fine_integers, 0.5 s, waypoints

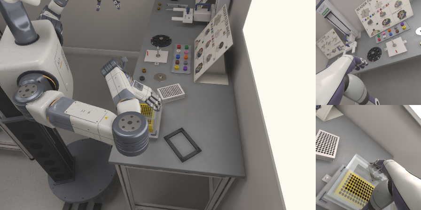R 427 -122 128, 0 0 -100, 94 -33 0, 96, tips 15 -15 121, 21 113 119, 4 113 121, -13 113 119, -28 107 100. L 344 517 272, 0 0 -100, -100 0 0, 96, tips 15 12 123, 21 -106 124, 4 -106 125, -13 -107 122, -28 -104 102. Base. Camera 345 -775 869, 14 64 -75, 98 -22 0
42666,-12227,12808,25619,18178,-17,9600,1450,-1469,12051,2095,11311,11909,448,11281,12068,-1256,11266,11889,-2779,10710,10043,34442,51679,27207,22208,-22219,2,9600,1504,1201,12308,2111,-10568,12423,400,-10622,12529,-1255,-10690,12155,-2815,-10437,10222,0,0,0

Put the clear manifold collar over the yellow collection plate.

42670,-12309,10694,25691,18063,177,9600,1214,255,12362,2024,10066,12306,508,10783,12167,-1150,10671,12083,-2809,10820,10009,34429,51684,27191,22208,-22218,2,9600,1504,1201,12308,2111,-10568,12423,400,-10622,12529,-1255,-10690,12154,-2815,-10437,10222,-5,-18,0
